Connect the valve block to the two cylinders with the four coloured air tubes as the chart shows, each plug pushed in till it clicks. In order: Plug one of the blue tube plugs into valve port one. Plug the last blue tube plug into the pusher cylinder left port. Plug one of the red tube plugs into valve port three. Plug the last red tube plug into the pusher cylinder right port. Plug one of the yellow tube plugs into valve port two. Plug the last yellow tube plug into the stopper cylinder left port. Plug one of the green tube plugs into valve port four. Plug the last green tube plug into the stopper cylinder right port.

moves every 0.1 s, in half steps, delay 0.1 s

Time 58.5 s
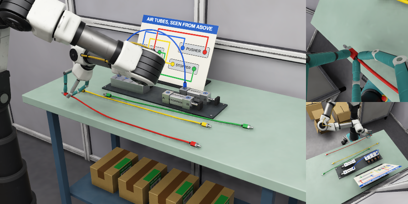C526 R403678624449579535566561457012t500480699i508503699m493503699e489609524

R528450510500482466500
R536446516501478462500
R541448518500478460500e513454555
R546452521500478458500
R547456523500478458500
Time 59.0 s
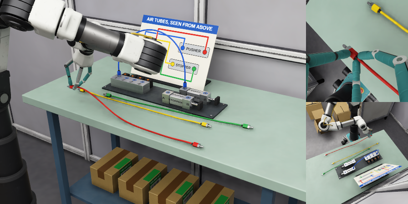C526 R412669627467590529586541469012t500480699i508503699m493503699e491601535

R550462526500478458500
R553468528500478460500
R553472529500478460500
R553476529500478460500
R553480529500478458500
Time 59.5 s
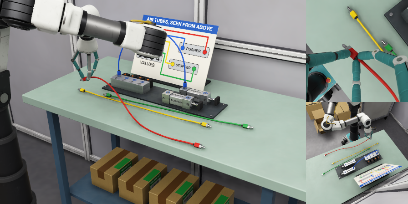C526 R426662633492596526598513485012t500480699i508503699m493503699e491594546

R554482531500478458500
R554486531500478458500
R554488531500478460500e495476531
R554492531500478460500e496476528
R554494533500478460500
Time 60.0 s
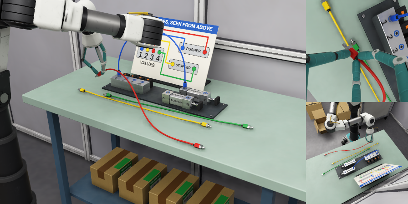C526 R440659640517595527598482502012t500480699i508503699m493503699e489589555

R554498533500478458500
R554500533501476458500
R553504534502476460500
R553506534502478460500
R553510534502478460500e494494514
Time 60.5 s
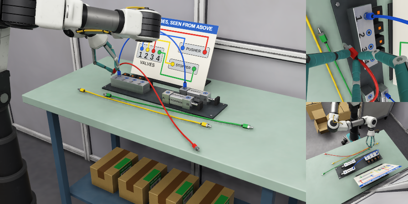C526 R455659649540586532586453519012t500480699i508503699m493503699e487588560

R553514534500478460500
R547516531500478460500
R544518528502478460500
R534518523503478461500
R524518518501478464500
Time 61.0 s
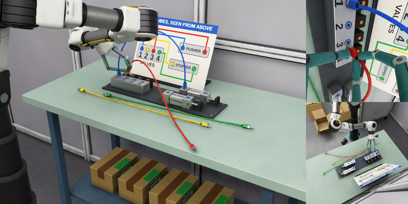C526 R467662657558570541563429531012t500480699i508504699m493503699e485588563

R514514512500484475500
R509510508500492485500
R505504503500496494500
R500500500
hold
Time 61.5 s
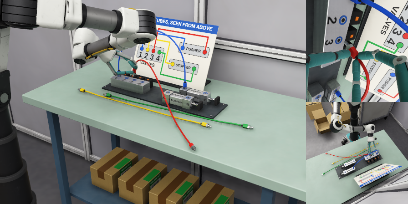C526 R471664659564561546549421536012t500480699i509504699m493503699e484590564

hold
hold
R501504496e503496497
R503510491e505498494
R505514490
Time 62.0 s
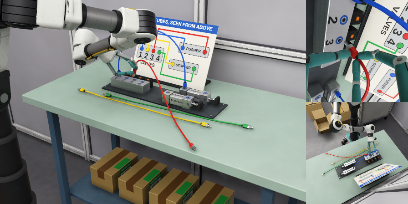C526 R472665659564561547549421536012t500480699i509504699m493503699e485590564

R504514492
R501512496
R497510499
R496510499
R494508500
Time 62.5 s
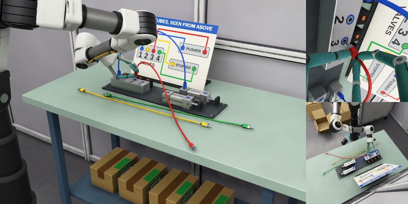C526 R472668658564561547549421536012t500480699i509504699m493503699e485591563

R492504502
R490500503498502501500
R488498508491502511500
R488496510482500524500
R493494511475500533500e515460495
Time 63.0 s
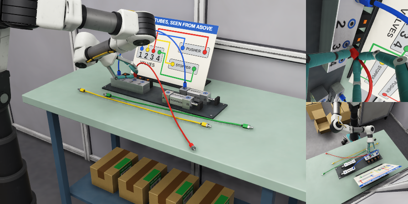C526 R471669659561567543554426539013t500480699i508505700m493504699e484590564

R498494507475500535500e517458493
R499494503482500524500
R498498501
hold
hold
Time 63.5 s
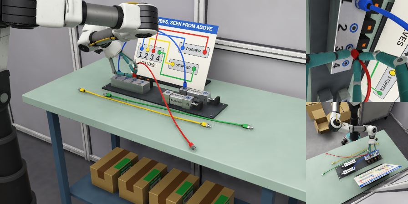C526 R470669659549580535565440547013t500480699i508506700m493505699e486585564

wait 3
R495504497
R493508498
R492512496
R494518495
R495520497
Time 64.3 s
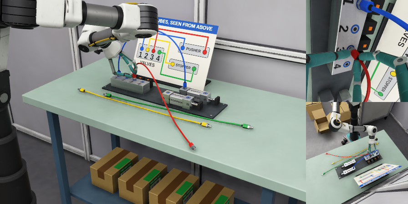C526 R470670659549580535565440547013t500480699i508506700m493505699e486586564

R495524497
R495528497i488493496m513494495
R496532495i489491496m513492495
R496528495
R494522494i489493496m513493496
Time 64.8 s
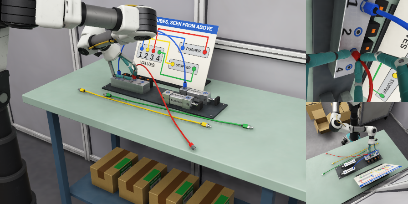C526 R469672659549579536564439547017t500480699i508509700m492508699e485588564

R494522494497500503500
R494520494
R497508497
R500496500
R503488501
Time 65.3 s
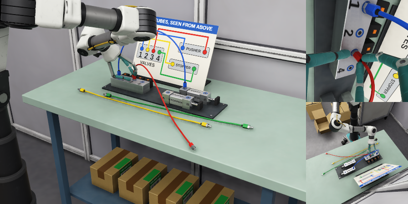C526 R469672659549580535565440547019t500480699i508512700m492511699e485587564

R503486501i488492496
Ri488496496m512496496e506486498
Rm511499497
Ri488499496
hold
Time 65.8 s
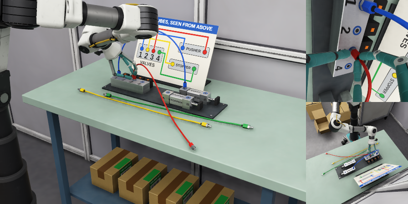C526 R469671659548581534565441548014t500480699i509507700m493505700e486586564

hold
Ri500499500m497502500
Rm495503500
Rm494504500
R497496499i499500500m497502500
Rm501499500
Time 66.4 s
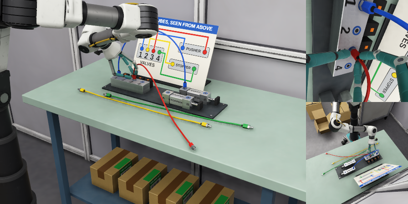C526 R469671659548581535565441548019t500480699i510506700m487509700e486585564

Rm503498500
Rm503498500
hold
hold
R489488491
R481478481
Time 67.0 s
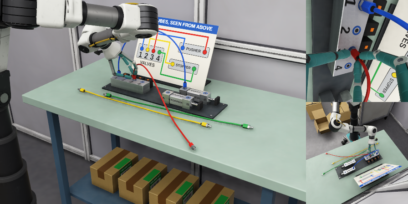C526 R469671659548581534565441548016t500480699i510506700m491507700e486585564

R472458458494494502500
R468440439489488504500i501500500m499500500
R479428421480482504500i502500499m498500500
R495426409473476506500e542434434
R514430405467472508500
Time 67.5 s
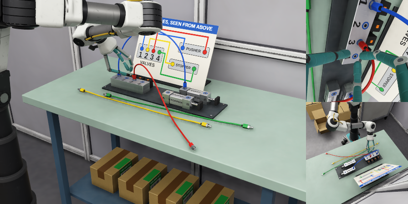C526 R464660647544584532562446557017t500480699i510506700m490507700e492578555

R530434403465470509500
R542442401465470509500
R553450402465470509500
R558458404465470509500
R563464405466472511500
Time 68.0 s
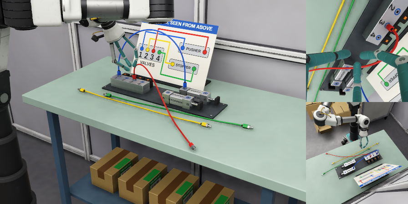C526 R471649627533592520550465579018t500480699i511506699m489507700e499567539

R564470404467472508500e513468406
R567476406467470508500e507474410
R569484405467470508500
R569490405465470509500
R569496405465470509500
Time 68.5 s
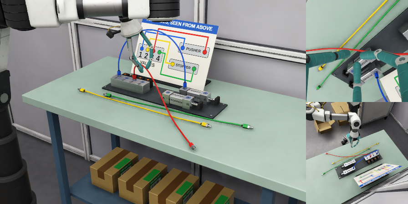C526 R488643602523597501529492595018t500480699i511506699m489507700e501560514

R569502405465470509500
R567510406467470508500
R565518406467470508500
R561528408466470506500
R559538408466472506500
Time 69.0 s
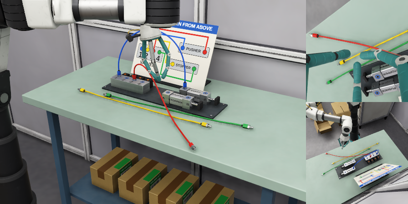C526 R502645582518597483508516598018t500480699i511506699m489507700e500561504

R554550410467470508500e497508478
R550558413467470508500
R544570419467470508500
R536580428466470506500
R528584441468472506500
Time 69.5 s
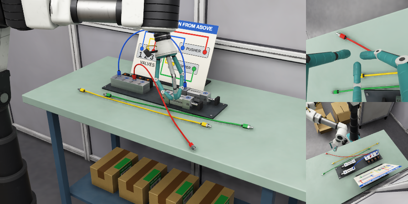C526 R515658559519590461481542589018t500480699i511506699m489507700e500564500

R519578454473474506500
R511560469480480504500
R504542480
R499520490496494499500
hold
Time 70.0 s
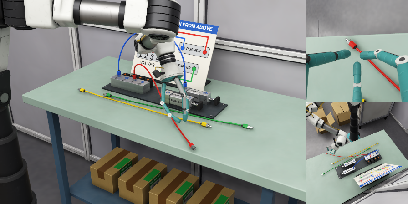C526 R520673550522583450467555576018t500480699i511507699m489507700e500569505

R497498499500500500500
R498498501
hold
hold
hold
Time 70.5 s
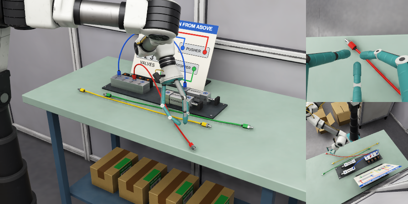C526 R520673550522583449466555576018t500480699i511506699m489507700e500569506

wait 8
R502504493497502499500
R508514485
R516528476493506498500
R520538469491508497500e502510518
R521546468490510495500e502512527
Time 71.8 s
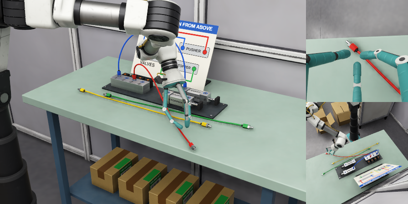C526 R522678546521581446469559575018t500480699i511506699m489507700e500570507

R520548471490510495500
R515546474490508495500
R509542481492506496500
R502532487
R500520494
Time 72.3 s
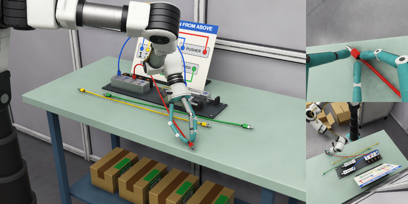C526 R526687541520577439475564573018t500480699i511507699m489507700e500573513

hold
R497502499
Ri501501501m498502501
Ri502503501m498503501
Ri502504501m497504501
Ri503506502m496506502
R499500498m496507502
R499502496i504508503m495508502
hold
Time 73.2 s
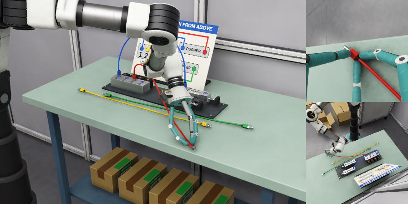C526 R526689540521576439476564573017t500480699i511506699m489506699e500575514

hold
R499504498i483490494m516490495
hold
Ri486492495m514492496
Ri486498495m514499496
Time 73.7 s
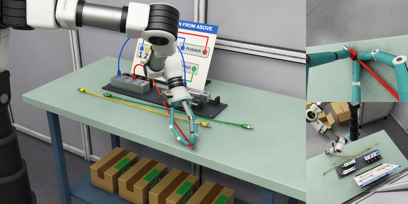C526 R527690540520577439476564573011t500479699i508500698m492500698e500575514

Rt500501501i485499495m514499496
Rt500502502i484497495m514497496
hold
hold
Rt500500498i484496494
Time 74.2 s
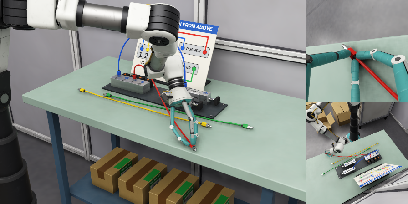C526 R527690540521577439476564573011t500480701i508500699m492500699e500575514

Rt500500496i484494494
Rt500498496i484493494
Rt500499498
Rt500500501i484494494m515499495
hold
hold
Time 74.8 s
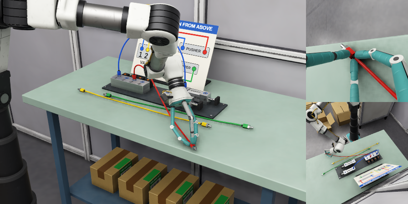C526 R527690540521577439476564573012t500479698i507498699m492498699e500575514

R496480501
R495462504
R493444511
R490440516
R492456515
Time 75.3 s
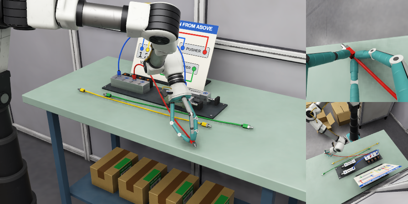C526 R526683541521577439476564573011t500479698i507498699m492498699e500572511

R496476508
hold
hold
hold
hold
